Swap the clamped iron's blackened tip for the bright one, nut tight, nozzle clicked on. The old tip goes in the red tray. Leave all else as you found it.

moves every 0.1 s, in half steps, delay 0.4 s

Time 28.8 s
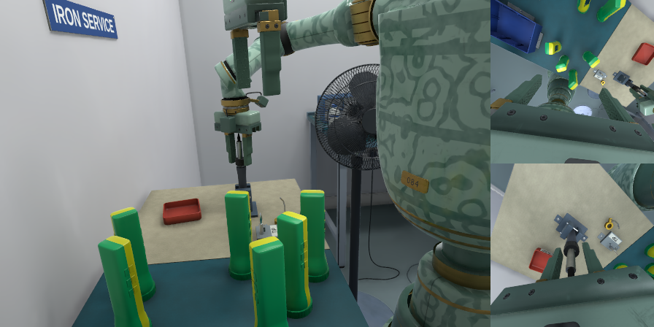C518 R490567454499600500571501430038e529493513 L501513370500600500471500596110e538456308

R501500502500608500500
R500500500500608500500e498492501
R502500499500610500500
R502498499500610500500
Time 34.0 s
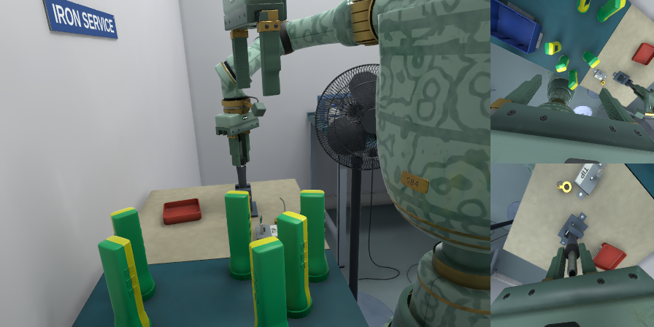C518 R490567454500600501444500417026e529493513 L501513370500600500471500596110e538456308

R500490500498390501500
R501490502498390501500
R501490502500392500500
R501490502500402500500
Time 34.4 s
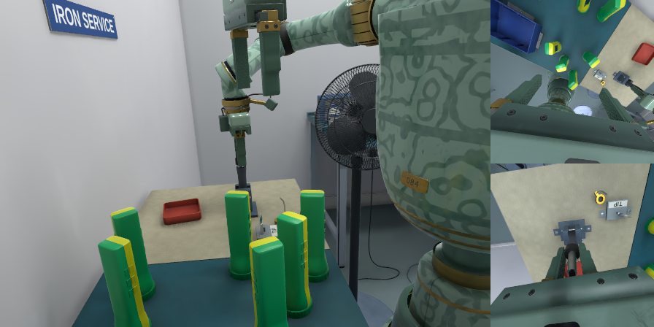C518 R490567455500600501524501403026e529493513 L501513370500600500471500596110e538456308

R500490500498440501500
R502490499500478500500
hold
hold
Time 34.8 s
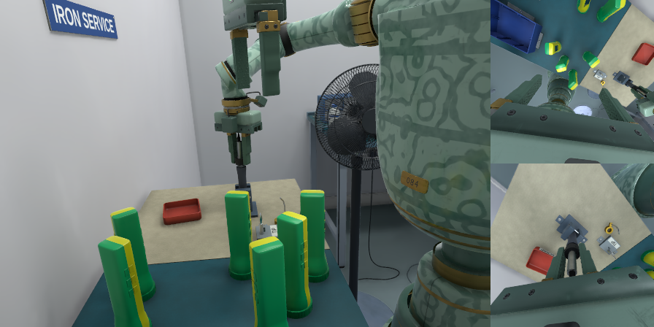C518 R490567455499600501588501452026e530494513 L501513370500600500471500596110e538456308

R502490499500502500512
Re501492502
hold
R503498501500500500500
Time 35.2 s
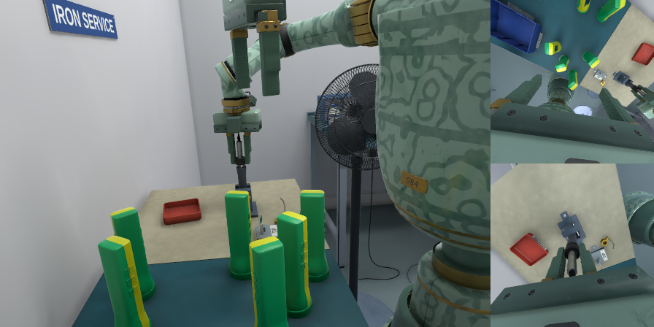C518 R490567455499600501598501478026e530494513 L500513370500600500471500596110e538456308

R501500502500508500500
R500500500500546500500
R502500499500586500500
R502502499500606500500
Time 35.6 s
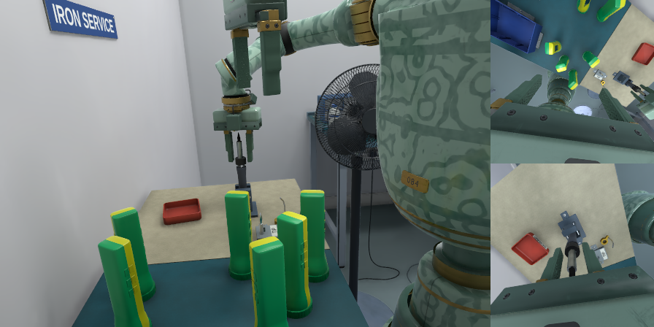C518 R490565455499600500597501477038e530493513 L501513370500600500471500596110e538456308

R502502499500610500500
R499500498498610501500
R499500498498608501500e497494499
R502500499500608500500
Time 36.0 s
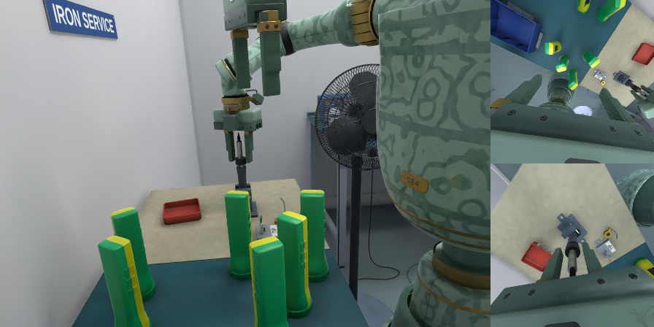C518 R490566455499600501589501454038e530493514 L501513370500600500471500596110e538456308

R502500499500610500500
R502500499499610498500
R500500500499610498500
R499500498500610500500
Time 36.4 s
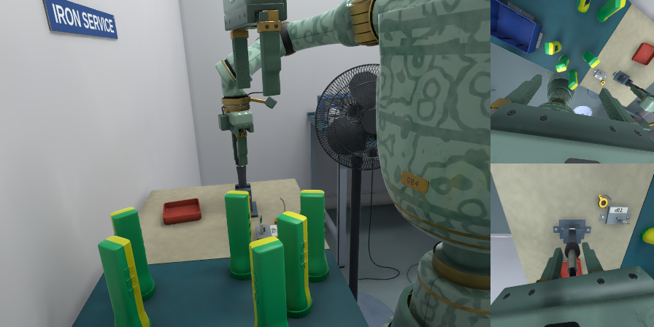C518 R490566455499600500516500401038e530493513 L501513370500600500471500596110e538456308

R499500498500608500500
R502500499500608500500
R502500499500610500500e497494499
R502500499500610500500
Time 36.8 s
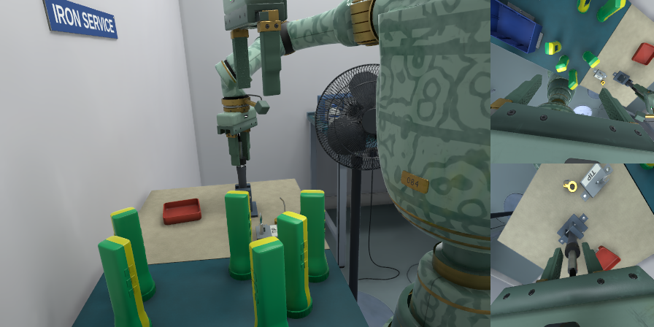C518 R490566455499600500438500422038e529493513 L501513370500600500471500596110e538456308

R500500500500610500500
R500502500500610500500
R500500500498610501500
R501500502498610501500
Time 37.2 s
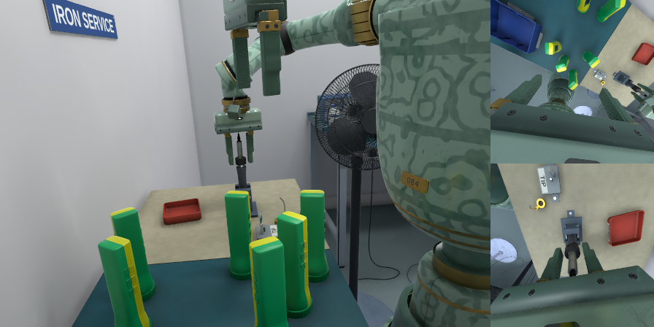C518 R490567454499600501400499493038e529493513 L501513370500600500471500596110e538456308

R503500501499608498500
R501500502499608498500
R500498500500610500500e498492501
R500498500500610500500
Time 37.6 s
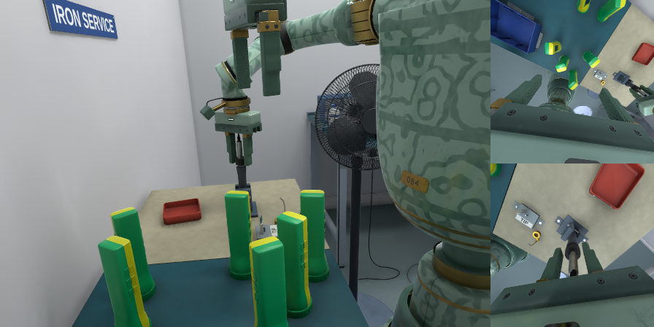C518 R490567454499600500429499570038e529493513 L501513370500600500471500596110e538456308

R500498500500610500500
R503500501500610500500
R503500501500608500500
R501500502498606501500
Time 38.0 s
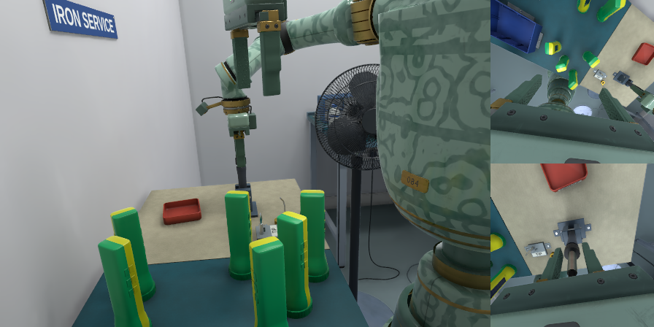C518 R490567455499600500504500600038e529492513 L501513370500600500471500596110e538456308

R500500500498600501500
R502498499500562500500
hold
R500498500500502500500
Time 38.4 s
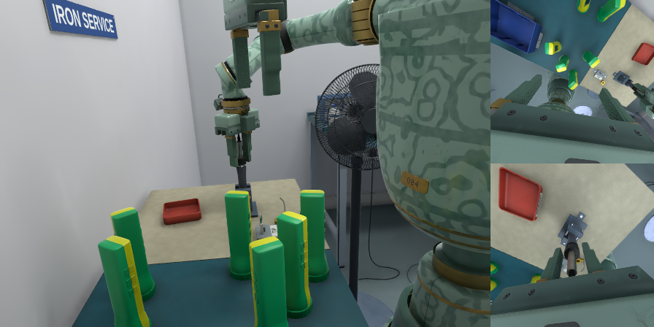C518 R490567455499600501576500565038e529492513 L501513370500600500471500596110e538456308

R500500500500500500462
hold
hold
hold
